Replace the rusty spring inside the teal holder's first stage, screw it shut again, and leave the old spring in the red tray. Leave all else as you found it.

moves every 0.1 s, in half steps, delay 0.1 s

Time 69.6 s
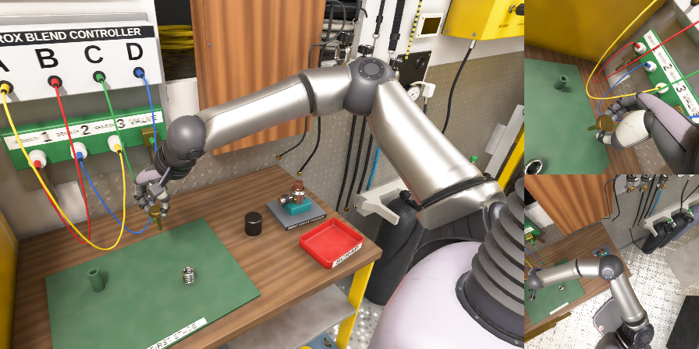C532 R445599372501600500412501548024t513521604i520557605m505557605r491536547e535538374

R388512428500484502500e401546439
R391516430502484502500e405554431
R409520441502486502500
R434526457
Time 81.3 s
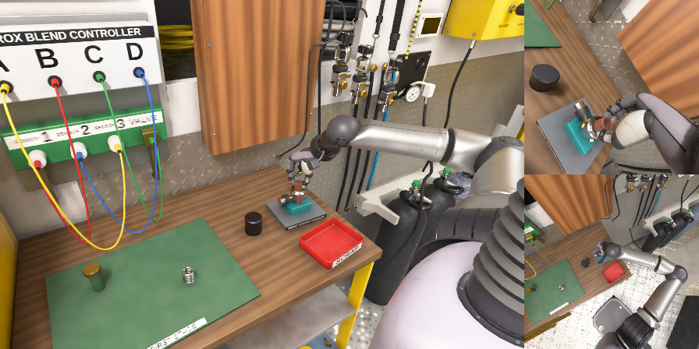C532 R522612418500600500435500576017t513523604i520553606m505553605r492534552e609571377

R500488496500498500500
R502470492500496500500t500508498r500500498
R511458477500482500500
R529462449500462500500e529566471
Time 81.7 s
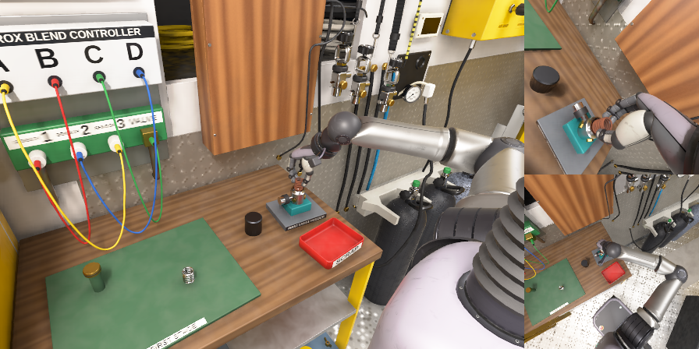C532 R522610417500600500434500575017t513523604i520553605m505553605r492534550e609571377

R542476426500446500500r500501498
R552492415500436500500
R555506409500430500500
R555516407498428500500
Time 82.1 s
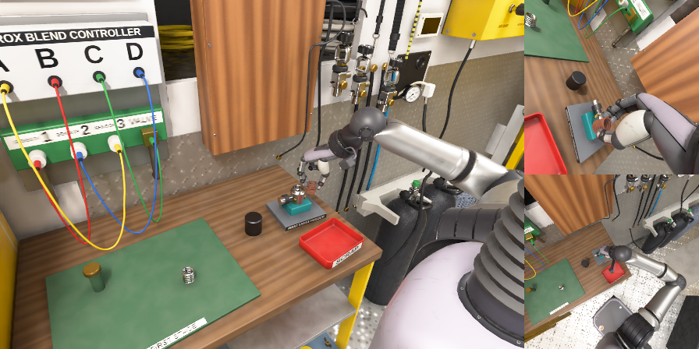C532 R529606405500600500414500551017t512523604i520552605m505553605r492535548e615585371

R553530411498430500500r500501499
R548548418498436500500e518572429
R537558436500450500500e513558437
R522558459500470498500e511540450
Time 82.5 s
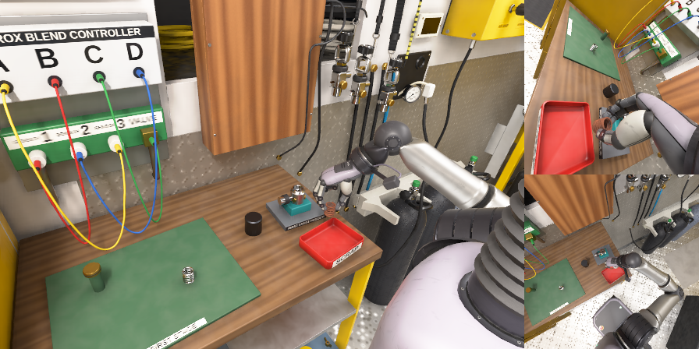C532 R538612391499600500401499513017t512523604i520552605m505553605r492536547e619599359

R509546478500486498500
R502526492498494498500
R498510496
R498502498
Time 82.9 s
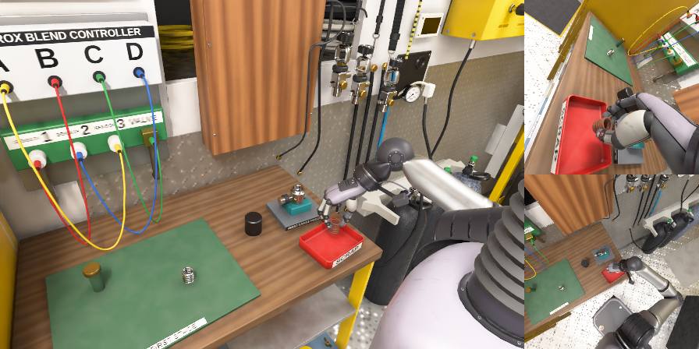C532 R540619387500600500400500503017t512523604i520552605m505553605r492536547e620605352

hold
hold
R498514500
R498528500
R498540498
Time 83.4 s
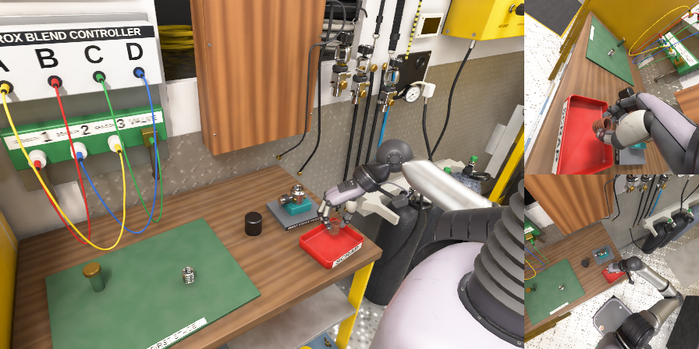C532 R540621387500600500400500503017t512523604i520552605m505553605r492536547e620605352

R498544498
R498544498e501516480
R500540498
R498526500
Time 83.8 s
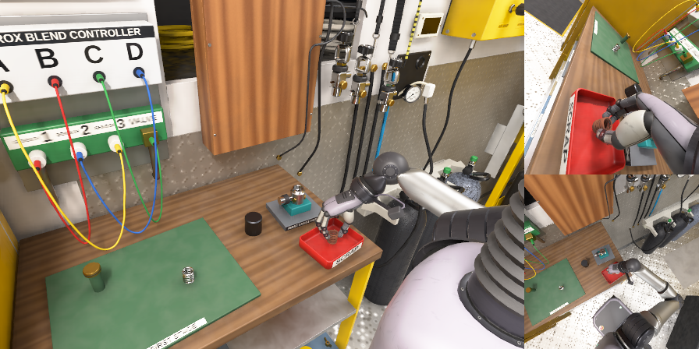C532 R540628387500600500400500503017t512523604i520552605m505553605r492536547e621606349

hold
hold
hold
Rt501506499i499496499m500497499
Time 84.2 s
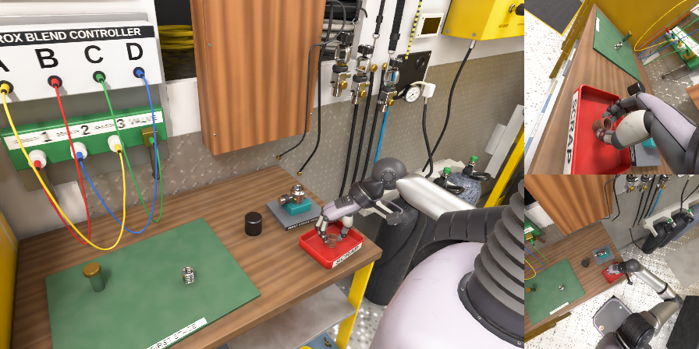C532 R540631387500600500400500503017t512523604i520552605m505553605r492536547e621607348

Rt500502500i500499500m500499500
Rt500499500i500501500m500501500
Rt500498500i500502500m500502500
Rt500497500i500503500m500504500
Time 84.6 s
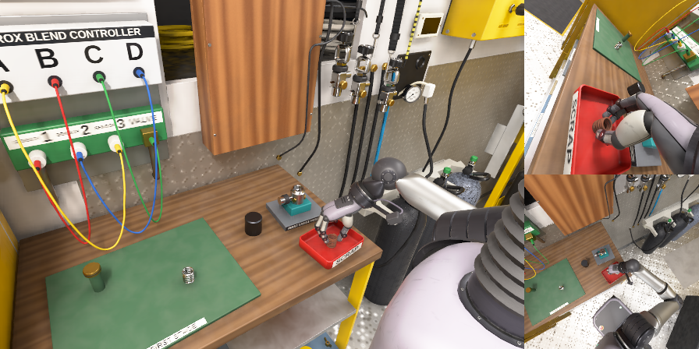C532 R540631387500600500400500503019t512522605i520553606m505553605r492536547e621607348

Rt500496500i500504500m500505500
Rt500492500i500511500m500510500r500499504
hold
Rr500500505
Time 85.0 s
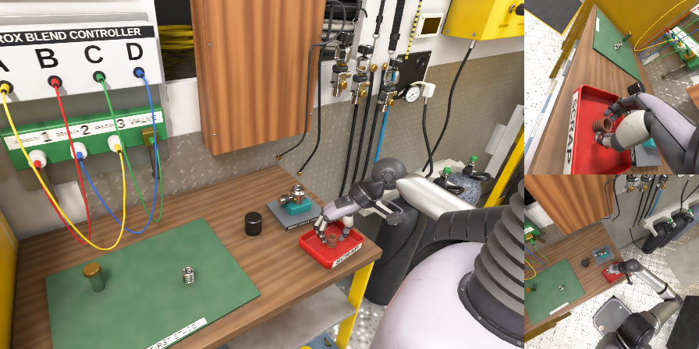C532 R540631387500600500400500503032t512516605i520561606m505561605r492536549e621607348

Rt500498500r500499505
Rm500501500
Rr500499503
hold
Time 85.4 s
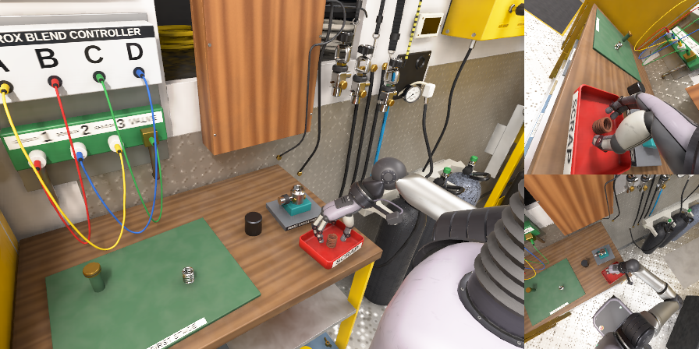C532 R540631387500600500400500503040t512513605i520566606m505565605r492534554e621607348

hold
R498494498
R498474498
R492452498500502500500
R458440492500506500500
R421442486500510500500e476456581
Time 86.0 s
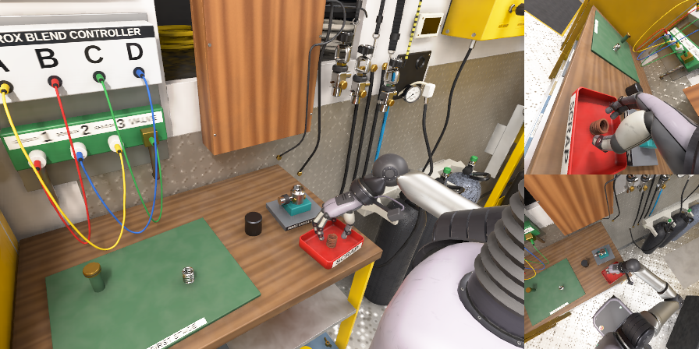C532 R540628387500600500400500503040t512513605i520566606m505565605r492534555e621606349

R387456478500514500500e469416607
R371474473502516500500e458368620
R373486468502516500500
R384492466502516502500e421298602
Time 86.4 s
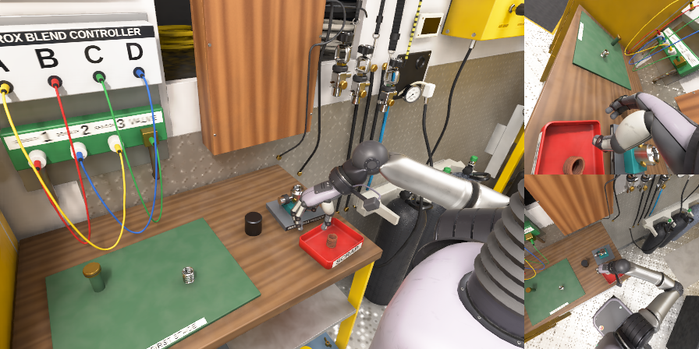C532 R527619385500600500400500509040t512513605i520566606m505565605r492534555e616593366

R388494462500518502500
R380496452500518502500
R371494443498516502500
R365494437498516504500
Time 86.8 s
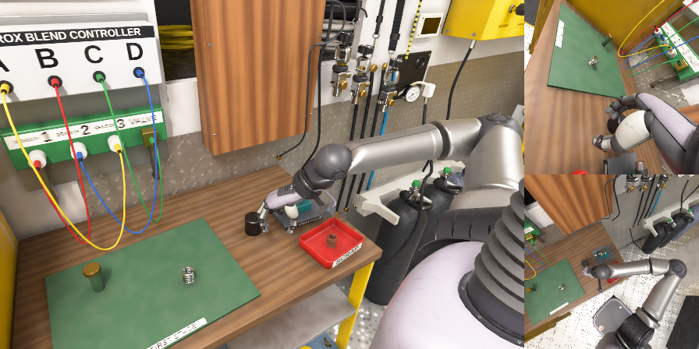C532 R504618379501600501402501521040t512513605i520566606m505565605r492534555e599557382

R365494437498516504500
R365494437500518504500
R367496439500518502500
R371502439500518502500
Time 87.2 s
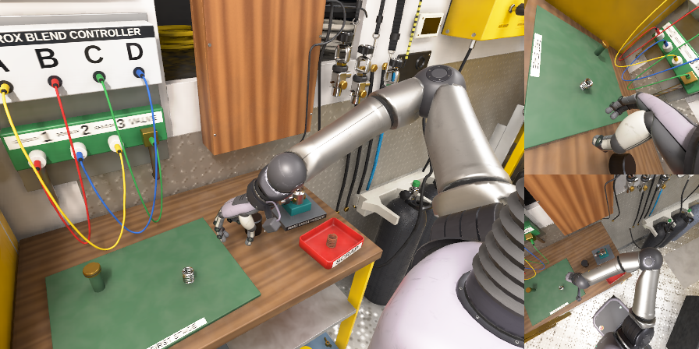C532 R482617369501600500405501531040t512513605i520566606m505565605r492534555e568541384

R391512446500514502500
R422526460500510502500
R453528476500506502500
hold
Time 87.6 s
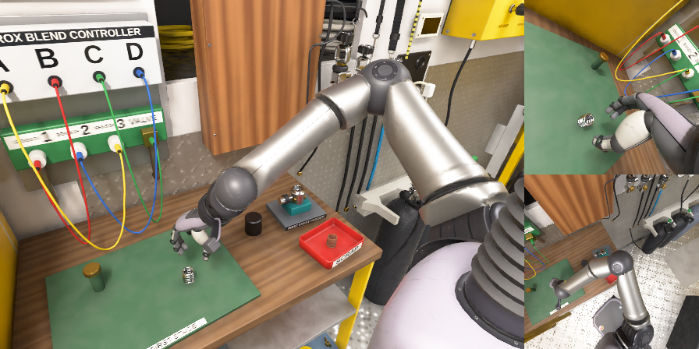C532 R464618361501600500408501539040t512513605i520566606m505565605r492534555e544539379

R492508496
R498500498500500502500
hold
hold
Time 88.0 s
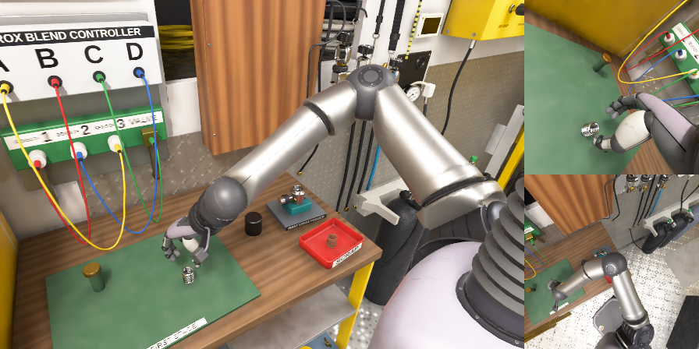C532 R460621359500600500409500541040t512513605i520566606m505565605r492534555e541541378

hold
hold
hold
R500500498
R502500498
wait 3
R502516496
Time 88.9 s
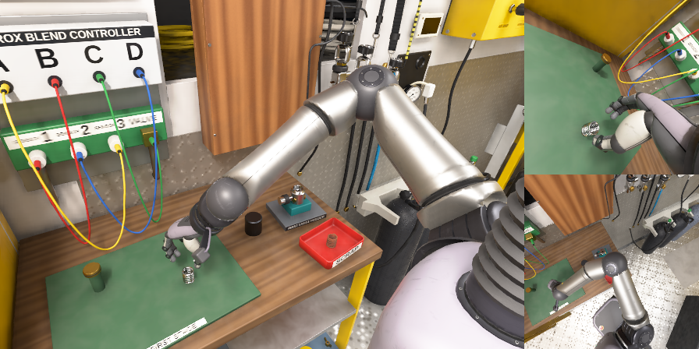C532 R460621359500600500409500541040t512513605i520566606m505565605r492534555e541541379

R504534494t500505500i500495500m500496500
R504546494i500494500m500495500
R502546496t500505500i500494500m500495500
R500532498t500505500i500494500m500495500
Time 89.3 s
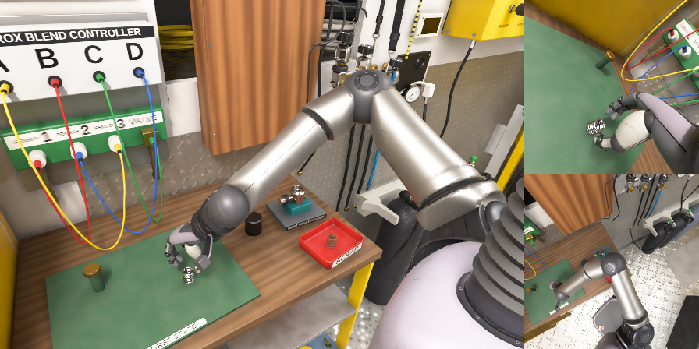C532 R460625359500600500409500541036t512515605i520564606m505564605r492534555e540543379

Rt500504500i500494500m500495500
Rt500504500i500494500m500495500
Rt500505500i500493500m500495500
Rt500505500i500493500m500495500
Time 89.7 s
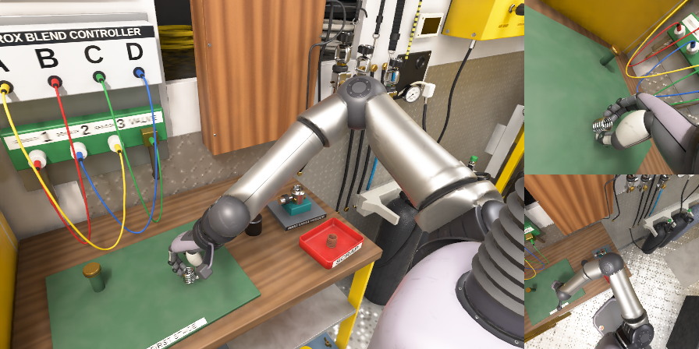C532 R460630359500600500409500541024t512520605i520556606m505557605r492534555e538546379

Rt500500499i500498500m500495500
Ri499499499m500495500
Rt501504499i499495498m500499499
Rt501510499i499493499m500499499r500500499
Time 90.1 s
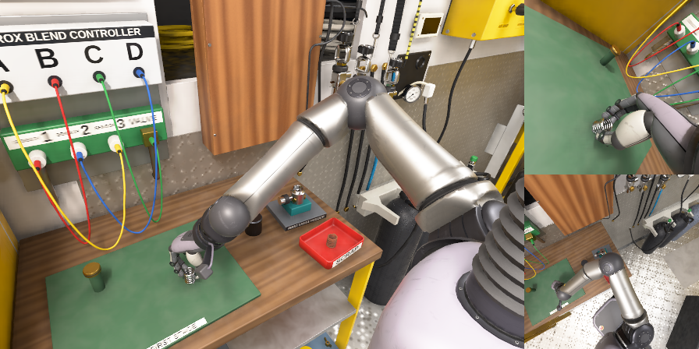C532 R460630359500600500409500541019t512521605i521553606m505552606r492534555e538546379

Rr500500498
Ri499494499
Rm500498499r500500498
R500500498r500500498
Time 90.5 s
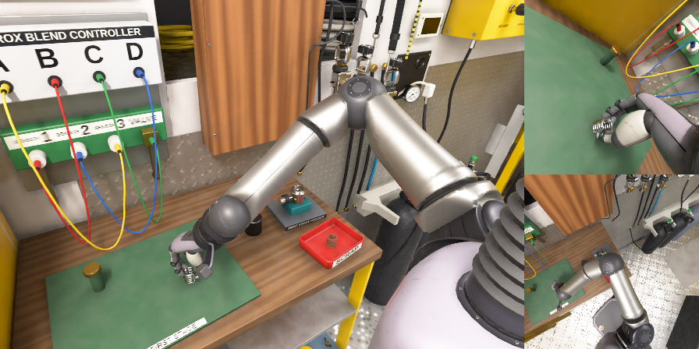C532 R460630359500600500409500541017t512522605i521552607m505552605r492534553e538546380

Rt501509498i499494498m500497499r500500498
R500488498r500500498
R500468498r500500498
R508446506500502500500r500500498e528474499
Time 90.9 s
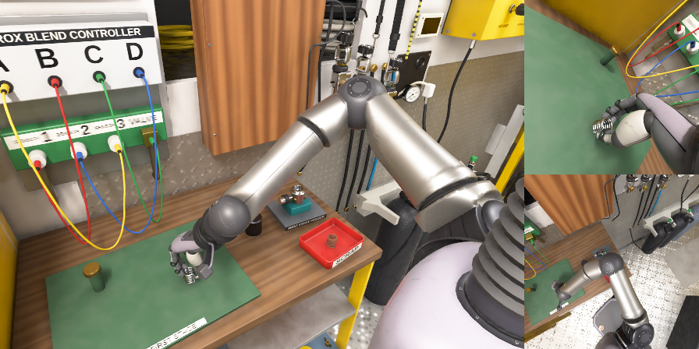C532 R461630359500600500409500541017t512522605i521551606m505552605r492534551e538545379

R521430519500504500500r500501498e550466505
R542430540500508500500
R565440561500514500500
R580456576500516500500
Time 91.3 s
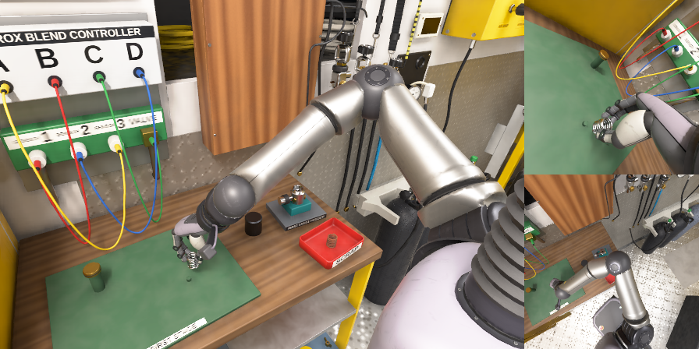C532 R464619362500600500410500543017t512522605i521551606m505552605r492535549e546540380

R588466585500518500500t501510498i498493498
R590474587500518498500t502511497r500500499e617510516
R590476589500520498500r500501499e620522512
R590478587500520498500m500497498
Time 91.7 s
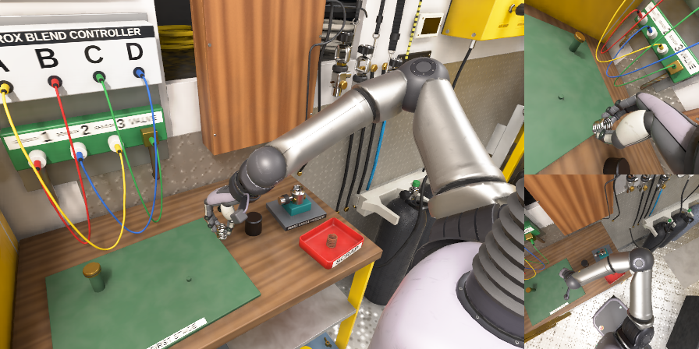C532 R478613376499600500414500552017t512522605i520552606m505552605r492535549e565539383

R590478587500520498500m500496498r500501499
R592476587502520498500
R590476589502520498500
R590476589500518498500
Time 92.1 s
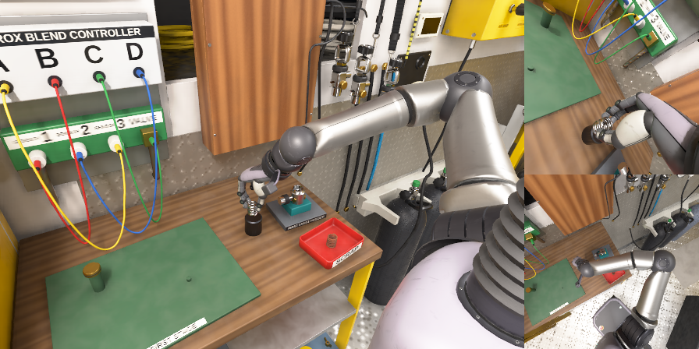C532 R492609390500600499420500560017t512523605i520552606m505552605r492536547e585544383

R590478589500518498500
R588482587500518500500e579594484
R586486584500518500500e565598483
R574496572500516498500
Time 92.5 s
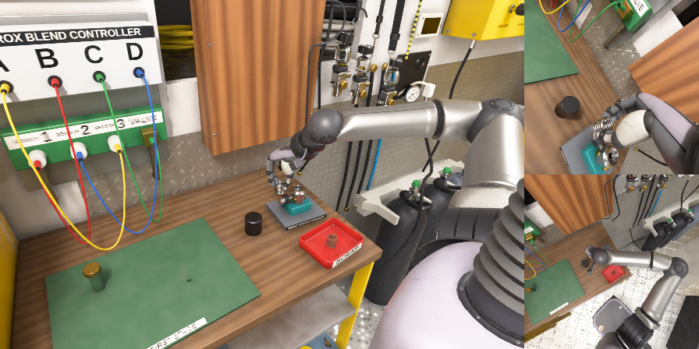C532 R508605406500600500427500569017t512523605i520552606m505552605r492537547e601556380

R555510553502512498500
R533518530502508498500
R515514515
hold
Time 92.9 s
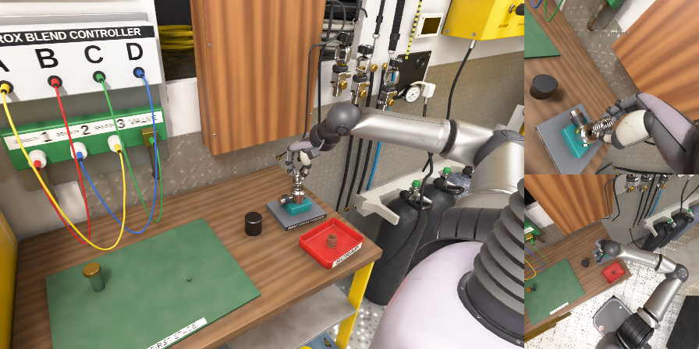C532 R521606418500600500434500575017t512523605i520552606m505552605r492537547e608568378

R500500500
hold
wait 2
Rt500510497m500497499
hold
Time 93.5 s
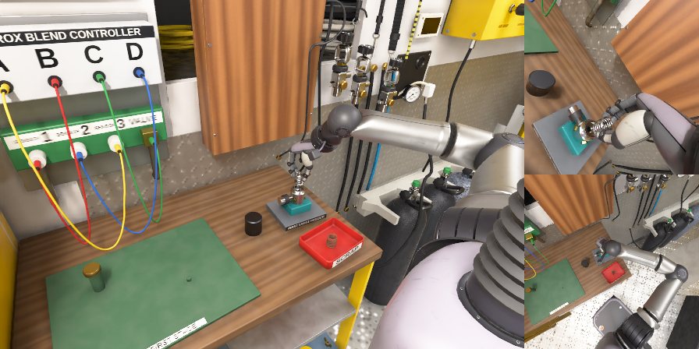C532 R521607418500600500434500576017t512523605i520552606m505552605r492537547e608569378

hold
hold
R498506496t501507499i499494498m500498500
R500512496r500499501
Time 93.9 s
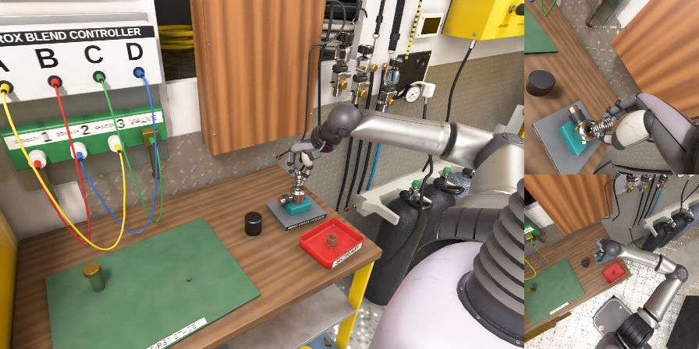C532 R521607418500600500434500576017t511523604i520552606m505552605r492537547e608569378

R500518496m500498499
R500520496t502508498
R498520496
R498518498
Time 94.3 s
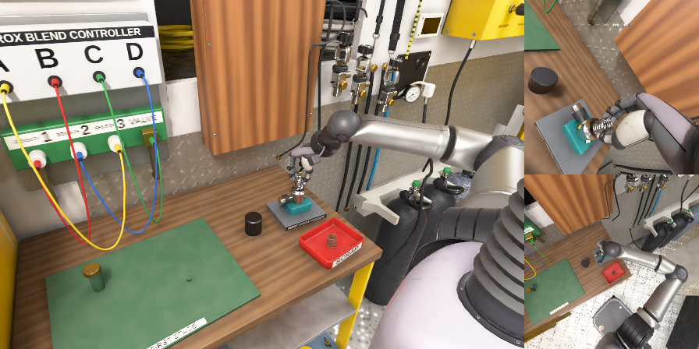C532 R522610418500600500434500576017t511522605i520551606m505552605r492536548e609570377

R498512498
hold
R500502498
Rt501509498i499493498m500497499
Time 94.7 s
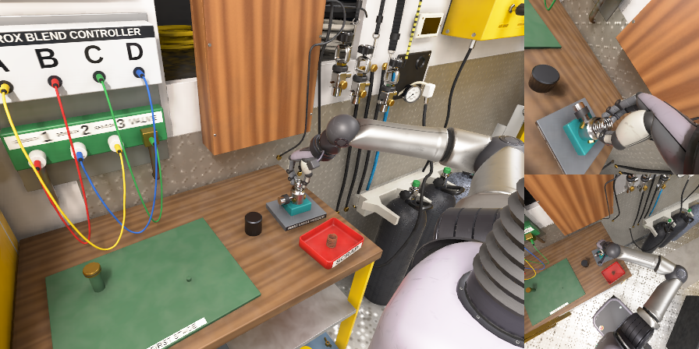C532 R521612418500600500434500576017t512522604i521552606m505552605r492536548e609571377

hold
hold
Rt501504499i499497499m500499499
Rt501500500i499500500m499500500
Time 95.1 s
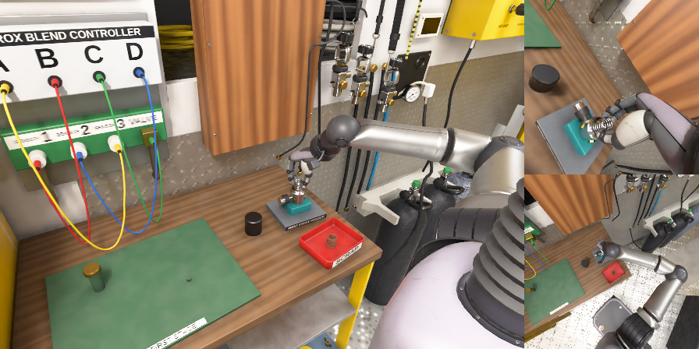C532 R521612418500600500434500576017t512523604i521552606m505552605r492536548e609571377

Rt500498500i500502500m500502500
Rt500497500i500503500m500503500
Rt500496500i500504500m500504500
Rt500493500i499511499m500508500r500499502
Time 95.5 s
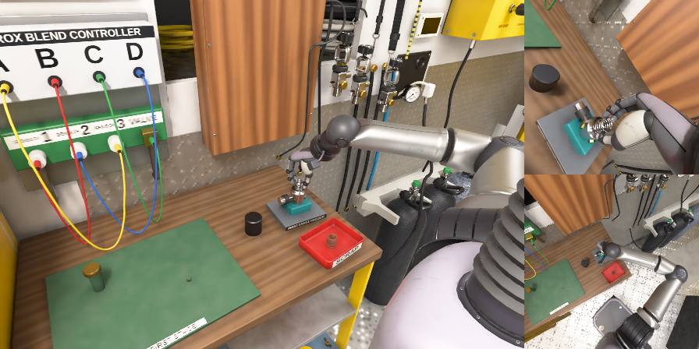C532 R521612418500600500434500576022t512520604i521554606m505555605r492536548e609571377

Rt500492500i499512499m500510500r500499504
Rt500495500i499509499r500499505
Ri500504500r500499505
Rt501500500
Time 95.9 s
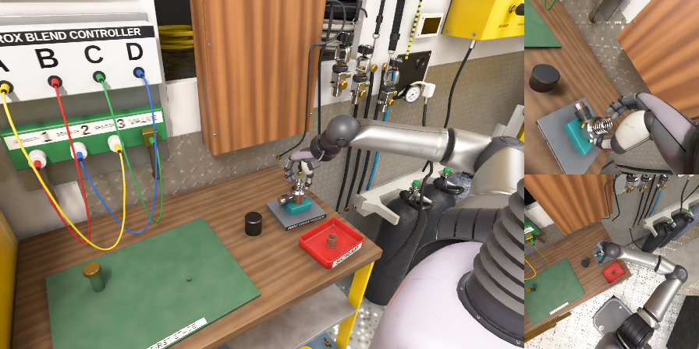C532 R521612418500600500434500576039t512513604i520566605m505564605r492534552e609571377

hold
Ri500499500r500500501
R498488498
R498466498
R481450487500498500500
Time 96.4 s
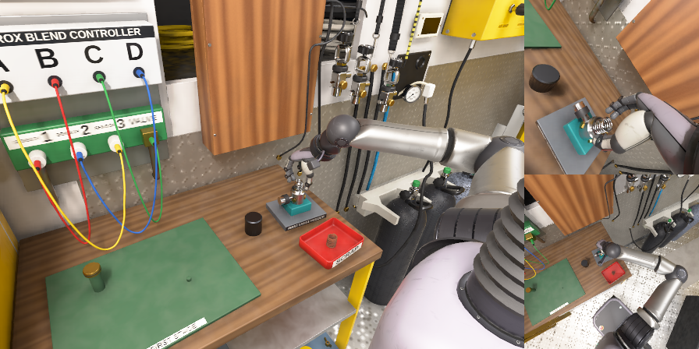C532 R521612418500600500434500576040t513513604i520566606m505565605r492534555e609571377

R451446469500494500500
R420458452500490500500t500497500i500503500m500503500
R401478439500486500500
R391494432500484500500t500498500e411408521
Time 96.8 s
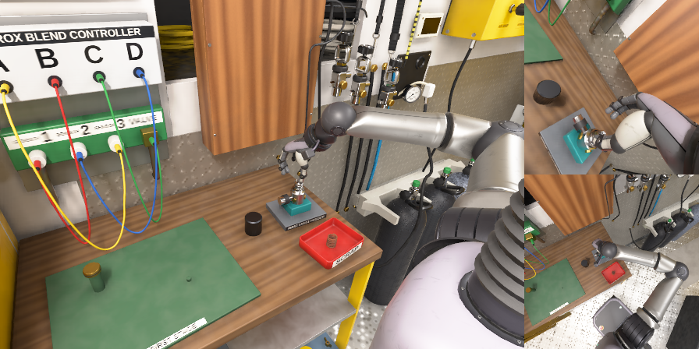C532 R517605415500600500433500574040t513513604i520566606m505565605r492534555e604561380

R388502428500484500500e401422519
R388506426498484502500
R388508426498484502500
R388508426500484502500
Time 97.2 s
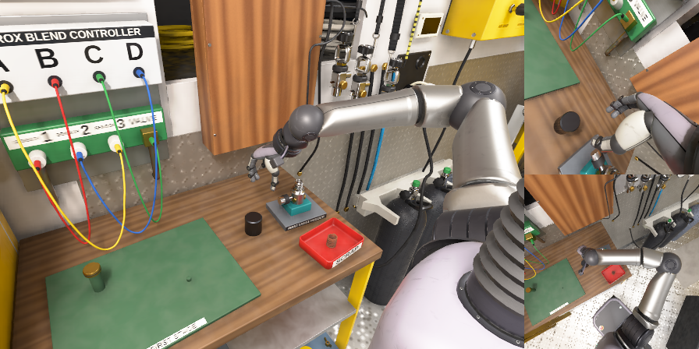C532 R496604403501600500426500567045t513511604i520568606m505568605r492534555e588546383

R388506426500484502500
R388506426500484502500
R388506428500484502500e386484488
R390506428500484500500e389494484
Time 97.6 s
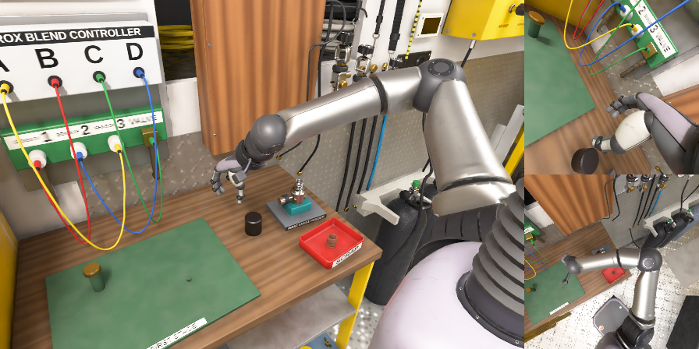C532 R477605391500600500420500560045t513511604i520568606m505568605r492534555e567538383

R390506428500484500500e389502478
R390506426500484502500
R388506426500484502500
R390506426500484502500
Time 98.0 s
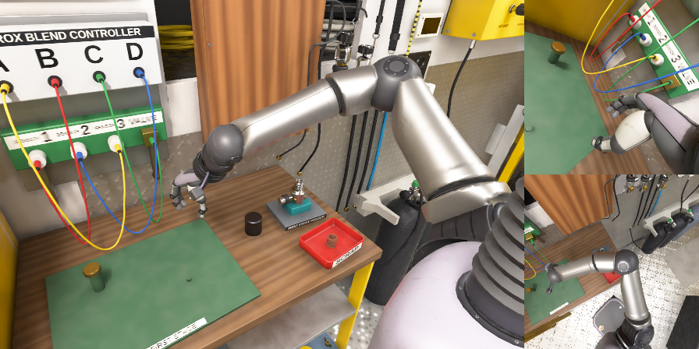C532 R458606379501600500415501552045t513511604i520568606m505568605r492534555e548537379

R390506428500484502500e400524457
R390506428500484502500e402534453
R390506428500484502500e404542449
R392510428500484502500e407548443
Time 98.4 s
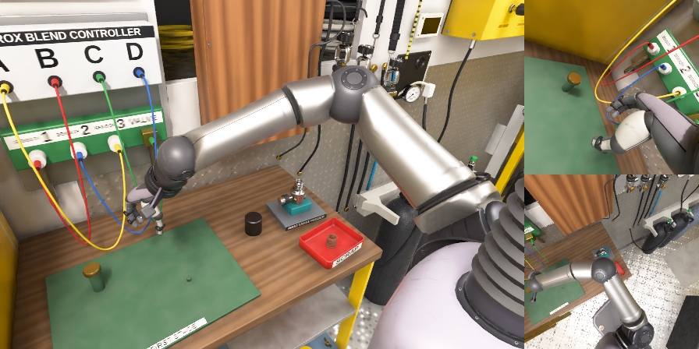C532 R441607368500600500411500545045t513511604i520568606m505568605r492534555e530541372

R397516431500486502500e413552437
R415524442500488500500e427554442
R442532461502492500500
R467530478
